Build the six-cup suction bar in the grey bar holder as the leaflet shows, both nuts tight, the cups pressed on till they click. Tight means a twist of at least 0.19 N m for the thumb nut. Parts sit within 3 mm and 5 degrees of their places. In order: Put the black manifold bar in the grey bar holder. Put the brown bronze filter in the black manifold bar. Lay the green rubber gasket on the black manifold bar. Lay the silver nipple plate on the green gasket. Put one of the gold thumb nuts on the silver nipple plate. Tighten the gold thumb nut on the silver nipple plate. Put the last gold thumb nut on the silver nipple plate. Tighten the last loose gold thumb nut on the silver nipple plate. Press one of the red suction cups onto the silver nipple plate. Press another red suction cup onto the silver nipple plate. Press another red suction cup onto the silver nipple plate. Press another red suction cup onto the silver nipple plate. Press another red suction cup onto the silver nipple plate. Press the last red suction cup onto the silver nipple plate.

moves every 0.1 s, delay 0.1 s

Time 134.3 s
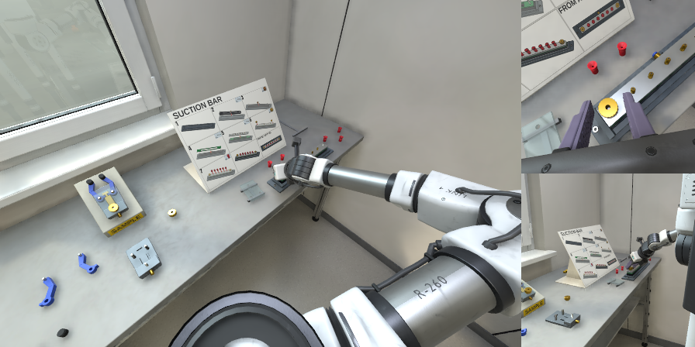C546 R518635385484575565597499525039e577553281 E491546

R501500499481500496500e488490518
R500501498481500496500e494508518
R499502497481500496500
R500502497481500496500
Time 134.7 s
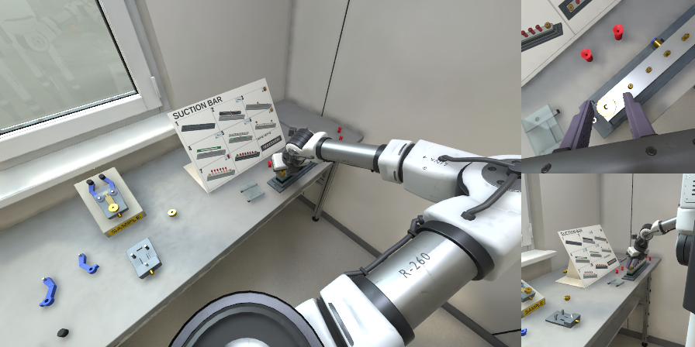C546 R518636384490590542597499525039e573552289 E491546

R500501498481500496500
R500501498481500496500
R500502499481500495500
R500502500481500495500
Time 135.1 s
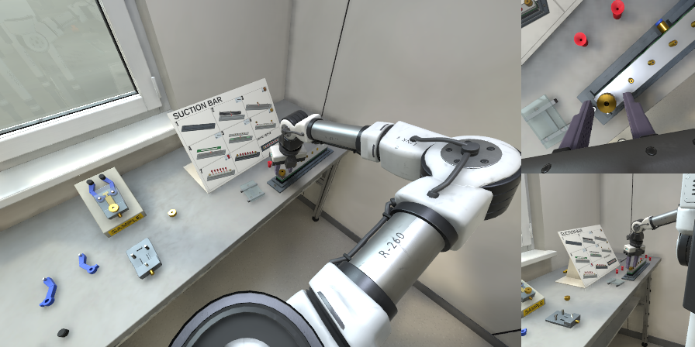C546 R518637383497599512597500525039e565552300 E491546

R500501500484493496500
R500500500491473497500
R501500500497457499500
R500500500500450500500
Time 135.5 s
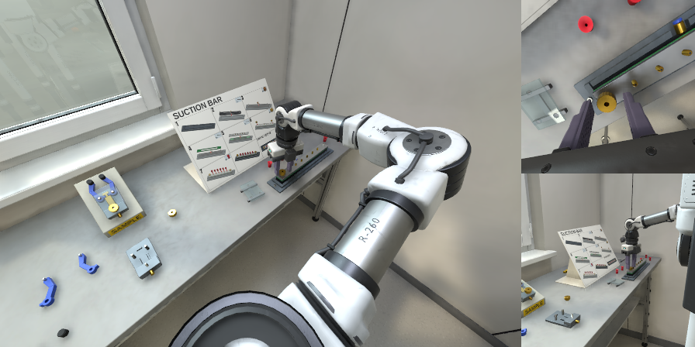C546 R518637383500600500582501557039e561556306 E491546

R500500500501449500500
R500500500501448500500
R500500500500449500500
R500500500500449500500
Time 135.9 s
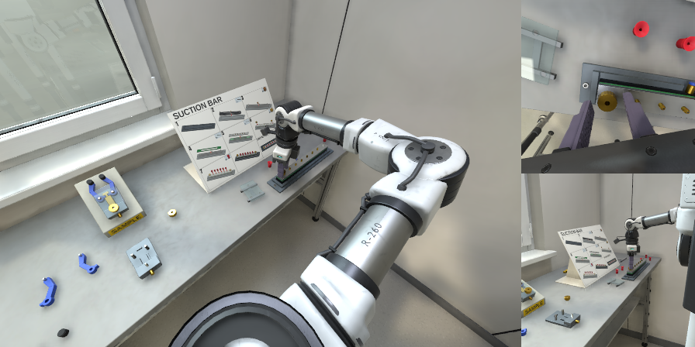C546 R518637383500600500522500598039e563560306 E491546

R500501500500449500500
R501501500500449500500
R500500500500449500500
R500500500500449500500
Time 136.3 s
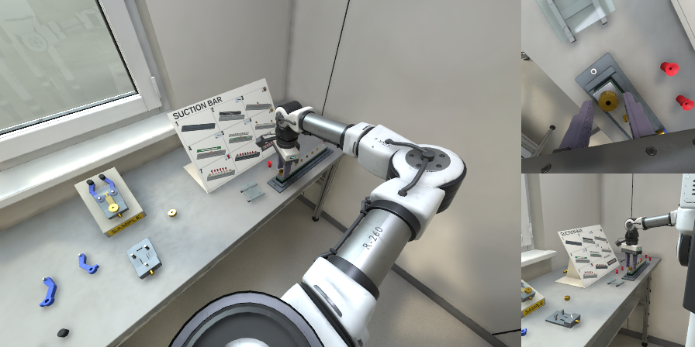C546 R518637383500600500449500586039e564563306 E491546

R500500500500448500500
R499500500500448500500
R499500500500449500500
R500500500500449500500
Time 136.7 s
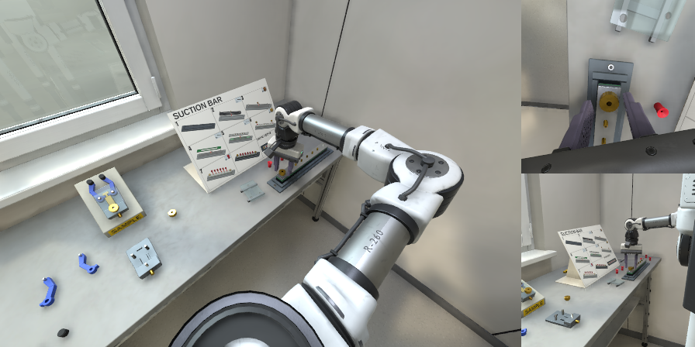C546 R518637383500600500404500528039e565566306 E491546

R501500500500457500500
R500500500500476500500
hold
hold
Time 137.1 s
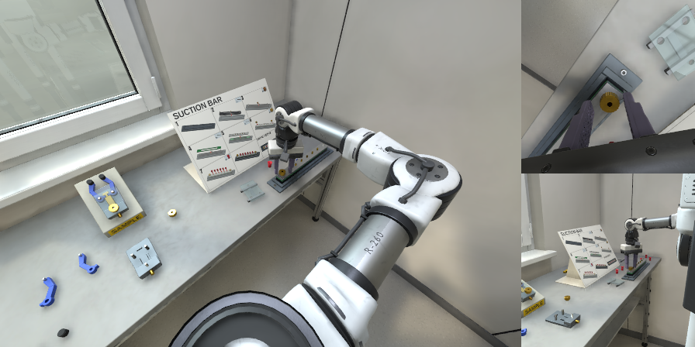C546 R518637383500600500401500488039e565567306 E491546

hold
R499503499
R498506498500500500461
hold
hold
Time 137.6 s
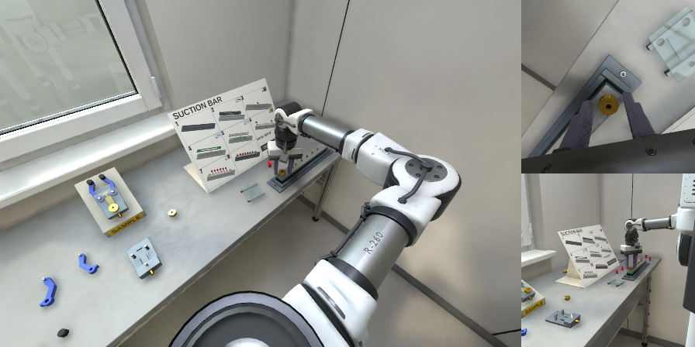C546 R518638383500600500401500488039e565568306 E491546

hold
hold
R500500500
hold
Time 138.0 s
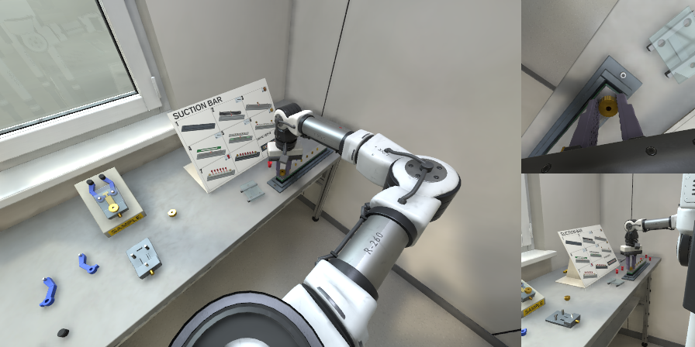C546 R518638383500600500401500488023e565568306 E491546

hold
hold
hold
R500501500500503500500
R500501500500521500500
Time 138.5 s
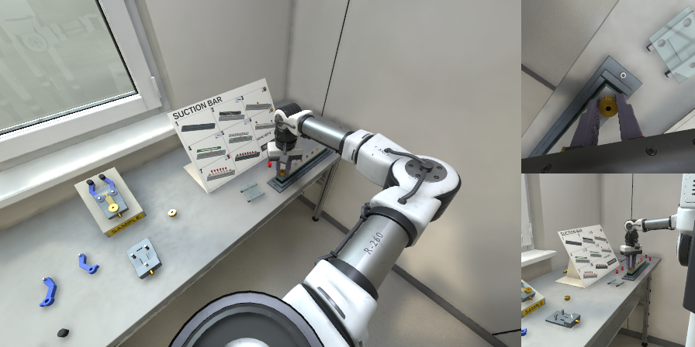C546 R518638383500600500401500490022e565568306 E491546

R500501500500541500500
R500501500500551500500
R500501500500553500500
R501501500500553500500
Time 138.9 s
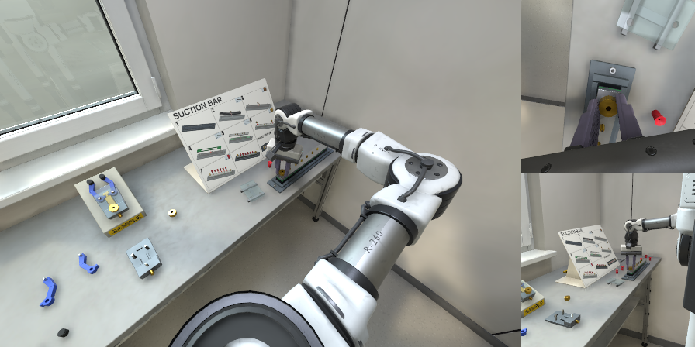C546 R518638383500600500416500554022e565566306 E491546

R501501500500553500500
R501501500500553500500
R501501500500553500500
R501501499499553500500
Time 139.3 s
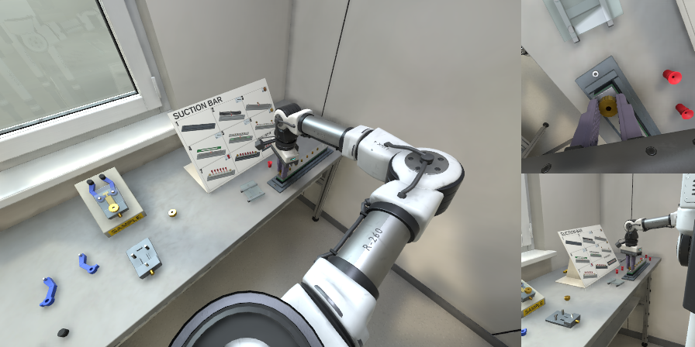C546 R518638383500600501478499597022e564564306 E491546

R501501499499554500500
R502501498499554499500
R502501498499553499500
R501501498499553500500
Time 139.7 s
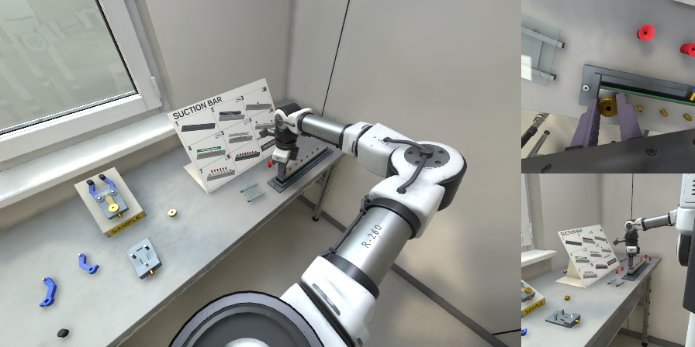C546 R518638383500600501553500585022e563560306 E491546

R501501497499553500500
R501501497499553499500
R501501497498553499500
R501501497498553500500
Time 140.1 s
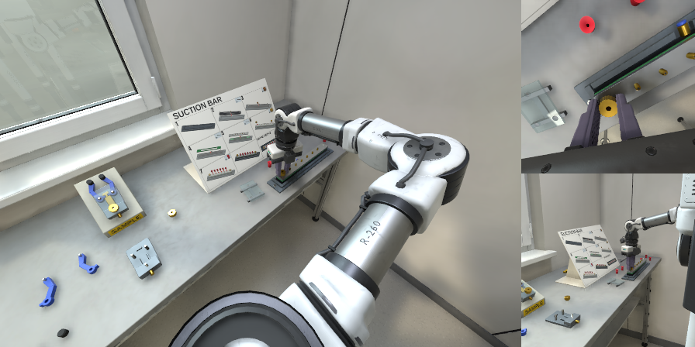C546 R518638383500600501597500524022e562557306 E491546

R500501497499553500500
R500501497499553499500e492486502
R500501497499553499500
R499501497499553500500e499500501
